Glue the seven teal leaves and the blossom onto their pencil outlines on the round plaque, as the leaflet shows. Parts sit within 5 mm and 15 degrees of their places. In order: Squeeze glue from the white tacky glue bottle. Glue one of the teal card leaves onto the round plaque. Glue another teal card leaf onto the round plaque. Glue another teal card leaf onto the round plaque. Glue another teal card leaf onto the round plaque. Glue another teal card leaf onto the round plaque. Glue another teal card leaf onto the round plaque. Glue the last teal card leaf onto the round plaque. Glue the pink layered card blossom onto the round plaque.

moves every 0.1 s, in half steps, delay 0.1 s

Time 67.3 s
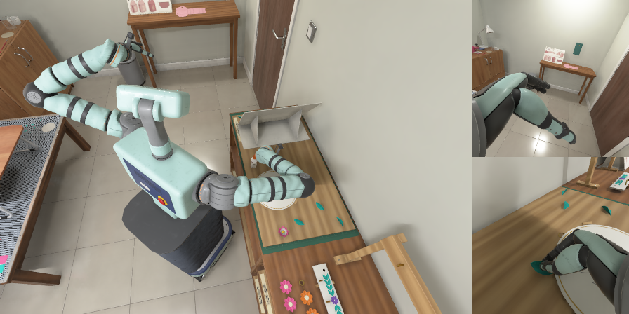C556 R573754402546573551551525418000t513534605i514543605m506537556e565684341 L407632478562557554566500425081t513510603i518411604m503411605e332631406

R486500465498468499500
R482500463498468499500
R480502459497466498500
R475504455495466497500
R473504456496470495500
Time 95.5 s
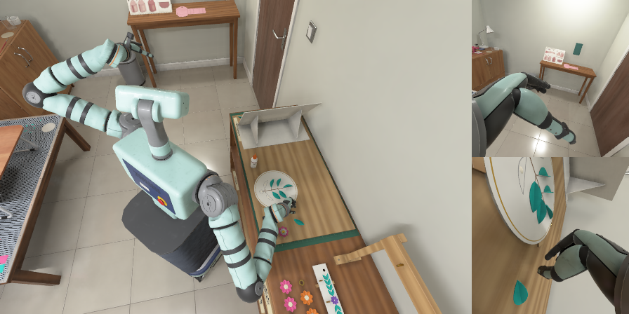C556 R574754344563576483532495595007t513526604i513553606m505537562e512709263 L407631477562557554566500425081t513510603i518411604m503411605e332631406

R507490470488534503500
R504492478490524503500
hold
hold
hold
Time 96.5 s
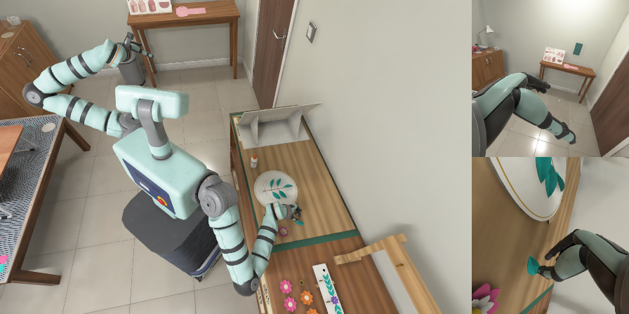C556 R579759335555574462553505585007t513526604i513553606m505537562e510716267 L407631477562557554566500425081t513510603i518411604m503411605e332631406

R507512493
hold
hold
Rt500502500i500497500
Rt500504500i500494500
Rt500504500
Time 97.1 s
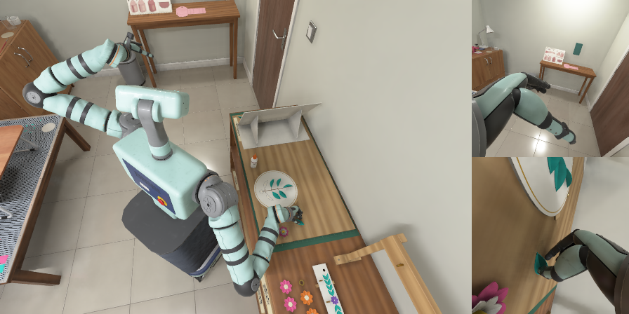C556 R580761334555574462552505585006t513526604i513553606m505537562e510715267 L407631477562557554566500425081t513510603i518411604m503411605e332631406

Rt500504500i501494500
Rt500504500i501494500
Rt500504500i501494499
Rt500504500
Ri500499500
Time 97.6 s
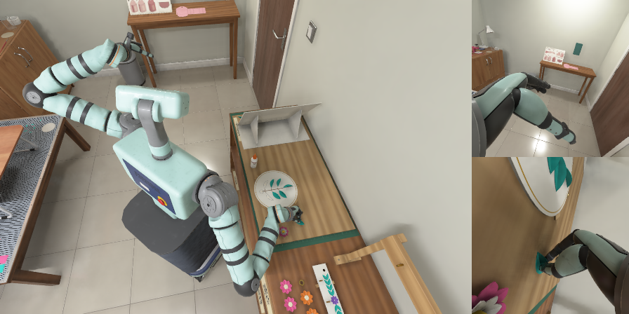C556 R580761334555575462552505585000t513532605i514544606m505537562e510715267 L407631477562557554566500425081t513510603i518411604m503411605e332631406

Rt500504499i500496499m500500499
Rt501505498i501493498m501500497
Rt501506498i502492497
R499494502m500500497
R497482508498502499500i501494498m500500497
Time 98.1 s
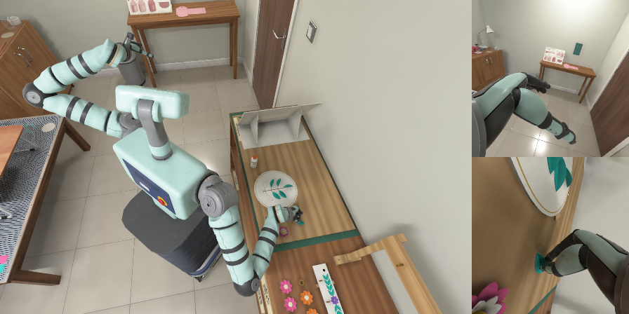C556 R580761334555575462552505585000t513533605i515542605m506537560e510715267 L407631477562557554566500425081t513510603i518411604m503411605e332631406

R492472521498504496500
R479472546494510491500m500500498
R465476569490518486500
R453480579490524483500
R446484579492526487500
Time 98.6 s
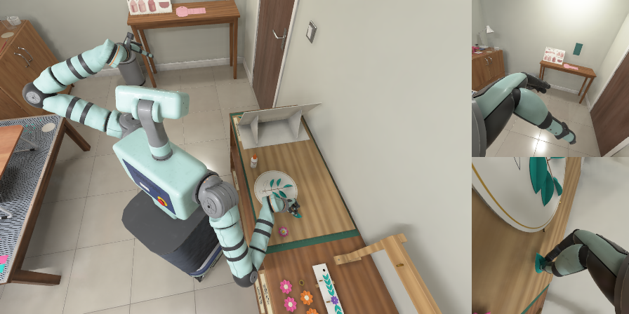C556 R574755345556568453561504579000t513533605i515542605m505537556e507732283 L407631477562557554566500425081t513510603i518411604m503411605e332631406

R436490572498524496500e458570613
R430496563502522504500e451550600
R429502555507516510500e448536583
R429504548512512514500e464520558
R440504536511508513500e484510533
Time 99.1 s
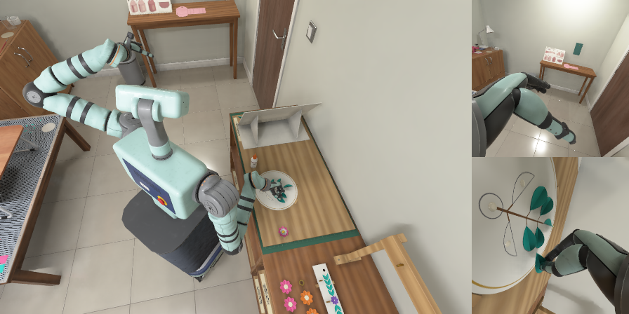C556 R557754362546568444575504566000t513533605i515542605m505537556e496744305 L407632478562557554566500425081t513510603i518411604m503411605e332630406

R457502526509504509500e492504519
R477502511505502506500e496502509
hold
hold
R501498498
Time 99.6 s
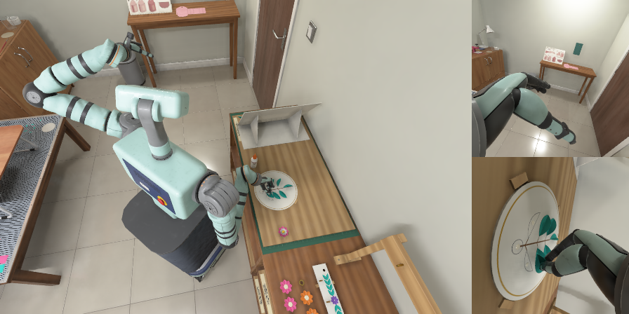C556 R547755368539575446577505564000t513533605i515542605m505537556e494745310 L407632477562557554566500425081t513510603i518411604m503411605e332631406

hold
hold
hold
R501500498
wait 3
R502510494500502500500
R503522492500504500500
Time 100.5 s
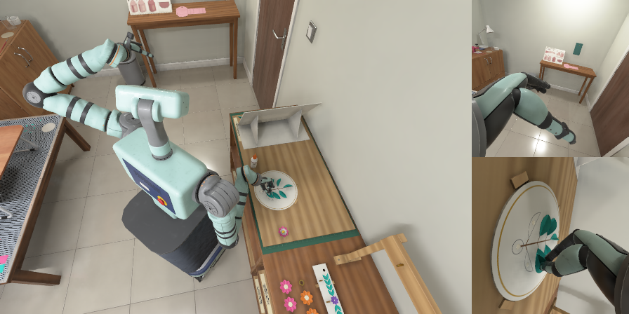C556 R547756368539575446577505563000t513533605i515542605m505537556e494745310 L407632477562557554566500425081t513510603i518411604m503411605e332631406

R501522496500504500500
R501516498497504500500t501505499i500496499
Rt500502500i500499500
R501500498t500499500i500501500
hold
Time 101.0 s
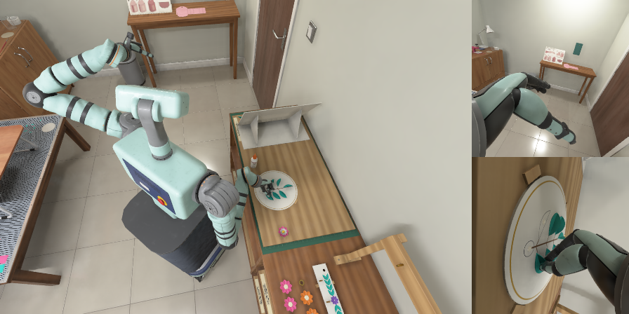C556 R547760367537574444579506561000t513532605i514543606m505537556e493745309 L407632478562557554566500425081t513510603i518411604m503411605e332631406

Rt500498499i500502500
Rt500497499i500502500
Rt500494500i499507500m500500501
Rt500494500i499509500m500500503
Rt500496500m500500502
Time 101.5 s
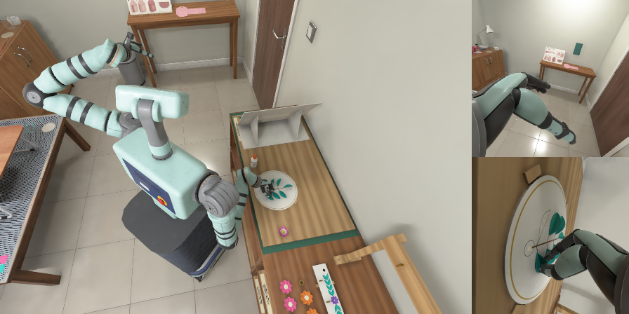C556 R547760367537574444579506561004t512527604i514549605m505537557e493745309 L407632477562557554566500425081t513510603i518411604m503411605e332631406

Rt500499500i499504500m500500502
Rm500500502
hold
Rm500500502
Rm500500502
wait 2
Li499500500m500506500
Li498500500m500528495
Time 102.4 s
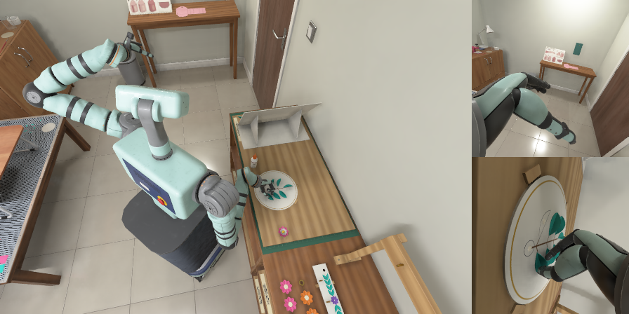C556 R547760367537574444579506561007t513526604i513553605m505537562e493745309 L407632477562557554566500425081t513510603i518411604m503411605e332631406

Li496500500m501547477
Li496500500m502543464
Lm503524467
hold
Lm500502492
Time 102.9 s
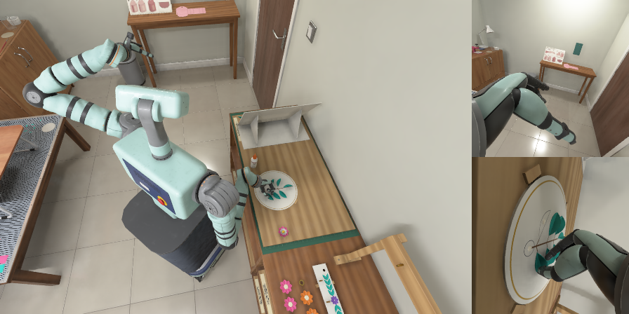C556 R547760367537574444579506561007t513526604i513553605m505537562e493745309 L407632477562557554566500425060t513511603i513412604m505463568e332631406

Lm500500495
R500496500 L503502502498498499500t500498501i500503501
R499484504e511500505 L518528523491492491500t500492501i500509501e505500551
R499470509e518502513 L532554545486484482500t500488501i500512501e515500585
R505464511497502498500e513504527 L534564556481478479500t500488501i500510500e524498586
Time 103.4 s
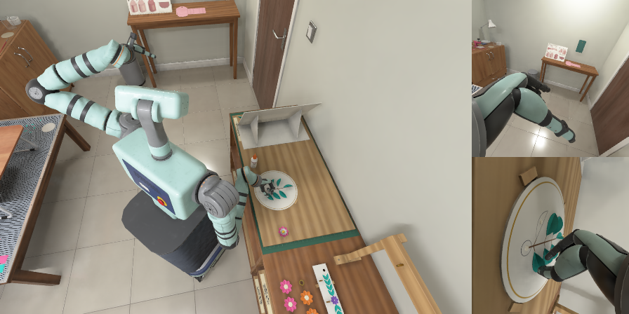C556 R547758367537574444579506561007t513526604i513553605m505537562e494745310 L409636481562556554569494428053t513507604i513419606m505463563e332630411

R513466509489504495500e509506536 L526562556481476479500e526496573
R529472504485504490500 L518556550481476479500t500495499i500506499
R540480496484502488500 L511552543481478479500t500497498i500509499
R527490493489502492500 L506548539481478479500t500493499i500511500
L502544538480476480500t500490500i500512500
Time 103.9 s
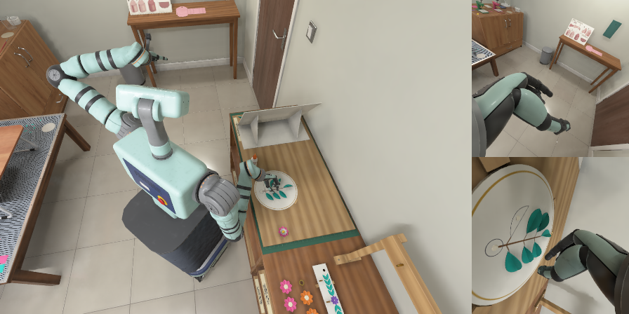C556 R554751369541564435581507558007t513526604i513553605m505537562e500746317 L415654497561554557579464450032t513493605i513435605m505463563e339633434

L500542537480476480500t500489500i500512500
L498542538480476480500t500489500i500505500
R501498498 L494540535481476482500t500490500i500505500
L494538533481476482500t500499499i500504499
L493536530478478482500t501488497i502517495m500500498
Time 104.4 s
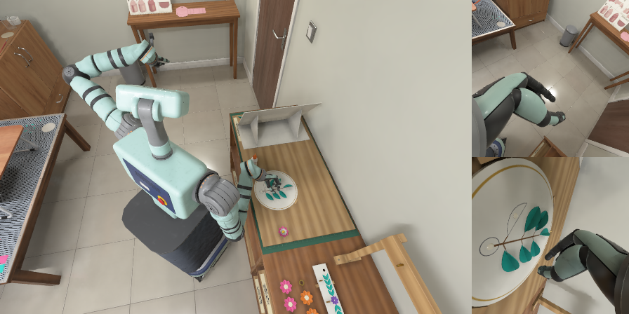C556 R554751369541564435581507558007t513526604i513553605m505537562e500746317 L414667508558555560578442478012t513479605i513446605m505463563e343641446

L492536529478478482500t500496500i500501500m500500499
L491536526478476482500
L491536523478476482500t499500500i499498501m500500501
L489536522478478482500t501486495i502513495m500500499
L490536520478478482500t499500500i499498500m500500501
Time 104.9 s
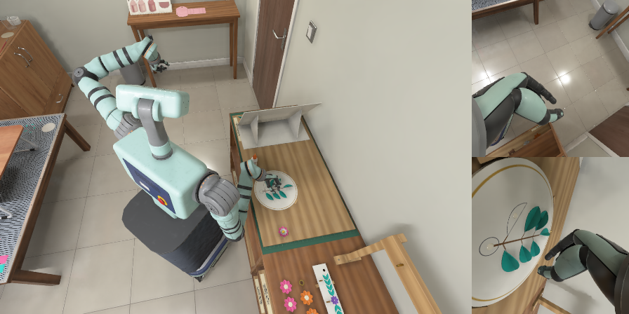C556 R554751369541564435581507558007t513526604i513553605m505537562e500746317 L411678516555558560568427509001t513471603i514454604m505463562e345648452

L492534519478478482500
L491534516477478481500
L492536514477478481500t500503501
L493538513476480483500
L495538511476480483500
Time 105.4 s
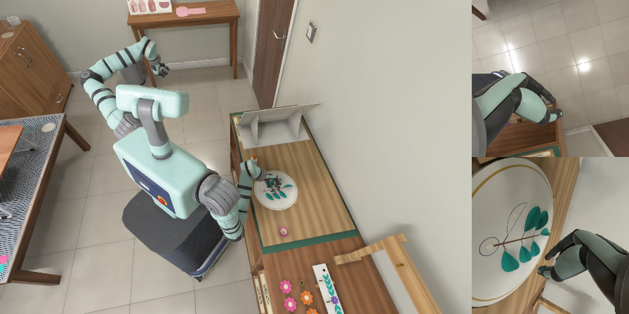C556 R554751368541564435581507558007t513526604i513553605m505537562e500746317 L409688521553562558551422536006t512474604i513448605m505463563e346653455

L496540509477480481500
L497542508477480481500
L499542504477480481500
L502544504477482481500
L503548502477482481500
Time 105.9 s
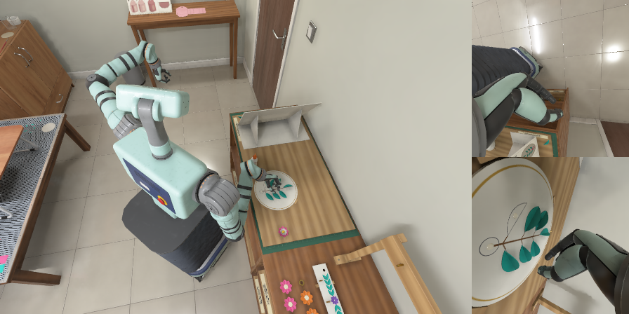C556 R554751368541564435581507558007t513526604i513553605m505537562e500746317 L408702524555565553525427564007t513475604i513448605m505463563e348662459

L506552502478482479500
L509556501476482478500
L509562501476482478500
L509568504479482478500
L510574510479484478500
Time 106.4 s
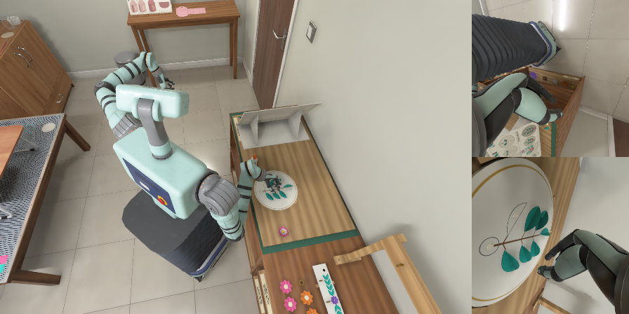C556 R554751368541564435581507558007t513526604i513553605m505537562e500746317 L411720526560564548498441581007t513474604i513448605m505463563e350675461

L511574513481484479500
L507544507488490486500
L503512500
hold
hold
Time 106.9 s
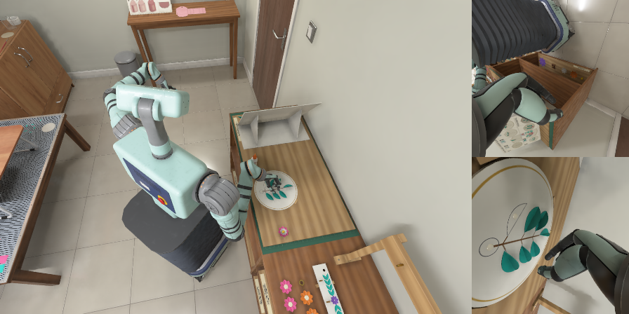C556 R554751369541564435581507558007t513526604i513553605m505537562e500746317 L412731528563563546487451586007t513474604i513448605m505463563e354684462

hold
hold
L500494497
L500492497
hold
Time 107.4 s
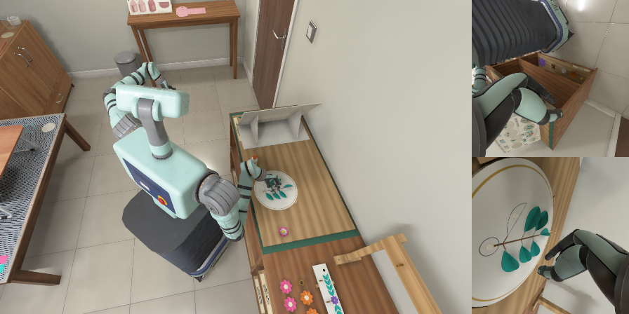C556 R554751369541564435581507558007t513526604i513553605m505537562e500746317 L412730528563563546487450586007t513474604i513448605m505463563e354684462

hold
hold
B500501499
B499503493
L500496497 B499505483
B499508473
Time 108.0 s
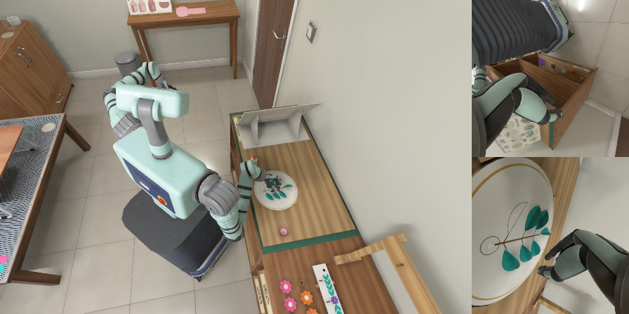C556 R554751367540564434582507557007t513526604i513553605m505537562e498746316 L414730528564563545488450586007t513474604i513448605m505463563e355683464

B498512465
B497515457
B497517448
B497519441
B496521436
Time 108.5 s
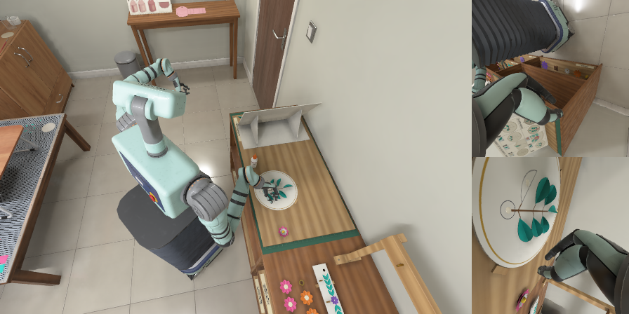C556 R548751353530564430589507545007t513526604i513553605m505537562e487746311 L433730533570562536500450587007t513474604i513448605m505463563e365683477

B496523431
B496525426
B496526423
B496526421
B497526420
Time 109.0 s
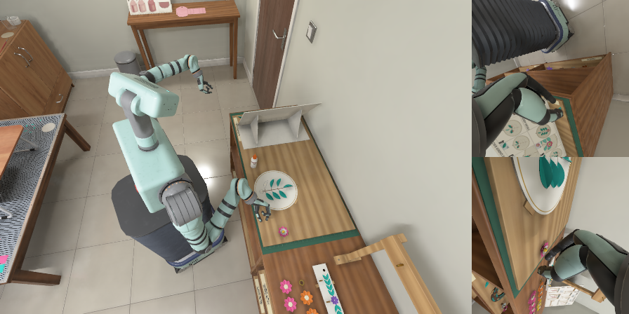C556 R531751327508564424598507516007t513526604i513553605m505537562e457746305 L474730533577562513526450583007t513474604i513448605m505463563e396683502

R500498497 B497526421
B496526423
B496525425
B496524428
B496522434
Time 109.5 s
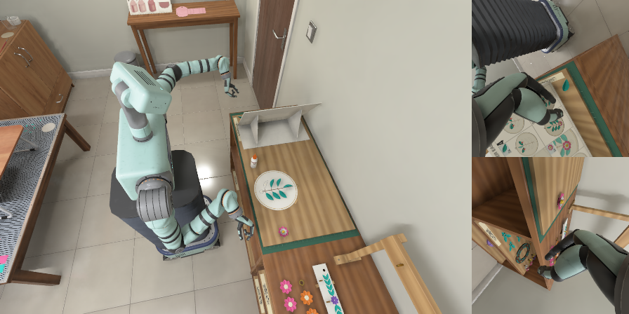C556 R507751308485564425599507486007t513526604i513553605m505537562e430746308 L513730521577563490549450571007t513474604i513448605m505463563e429683515

B497520440
B497518446
B497515454
B498512462
B499510471
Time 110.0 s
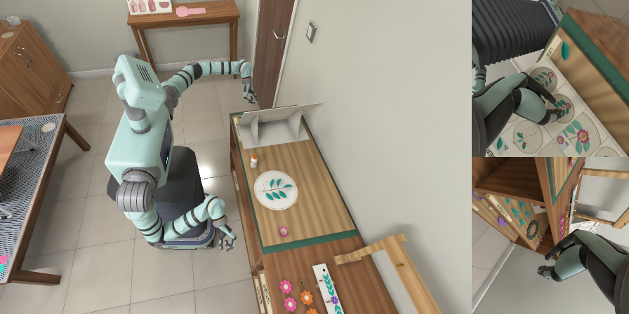C556 R489751300471564429594507467007t513526604i513553605m505537562e415746314 L536730508574563475562450560007t513474604i513448605m505463563e449683517

B499507480
B499503490
hold
hold
hold
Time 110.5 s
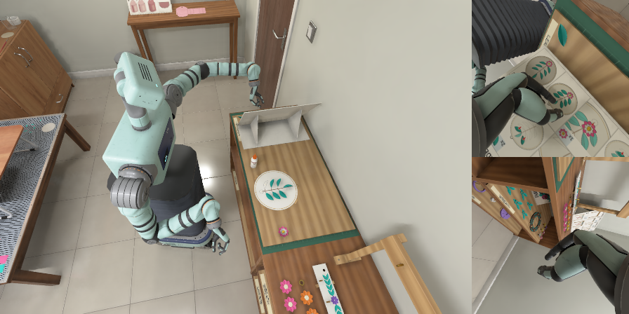C556 R482751298466564431592507461007t513526604i513553605m505537562e410746316 L544730502572563470566450556007t513474604i513448605m505463563e457683517

hold
hold
L466516503489492505500
L433534504479482509500
L421540507476478510500
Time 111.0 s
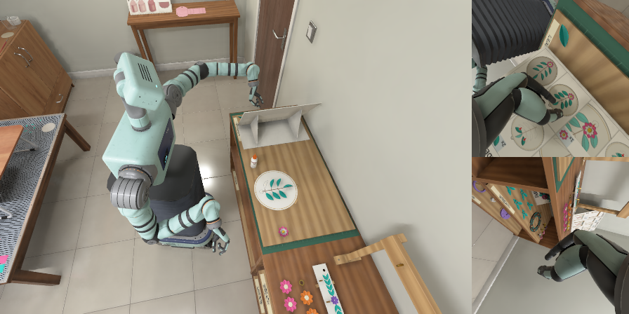C556 R483751298466564431592507461007t513526604i513553605m505537562e410746316 L539733503572563470565455562007t513474604i513448605m505463563e450685520

L424540507476480510500
L427540509475480511500
L430540509475480514500
L429542510475482514500
L429542510476482513500
